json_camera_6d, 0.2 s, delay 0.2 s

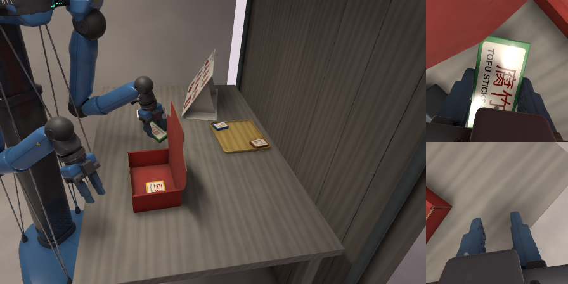R -360 162 946, 31 88 35, -46 46 -76, 34. L -251 -50 1357, 9 77 63, -66 52 -54, 53. Base. Camera 843, 8 -83 -56
{"right": {"position": [-0.360, 0.162, 0.946], "rotation": [0.834, -0.078, -0.546, -0.456, 0.460, -0.762], "gripper": 0.034}, "left": {"position": [-0.251, -0.050, 1.357], "rotation": [0.743, 0.372, -0.556, -0.663, 0.522, -0.537], "gripper": 0.053}, "base": [0.000, 0.000, 0.000]}

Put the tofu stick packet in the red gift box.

{"right": {"position": [-0.360, 0.162, 0.946], "rotation": [0.834, -0.078, -0.546, -0.455, 0.461, -0.762], "gripper": 0.034}, "left": {"position": [-0.251, 0.012, 1.253], "rotation": [0.479, 0.317, -0.819, -0.876, 0.230, -0.423], "gripper": 0.051}, "base": [0.000, 0.000, 0.000]}
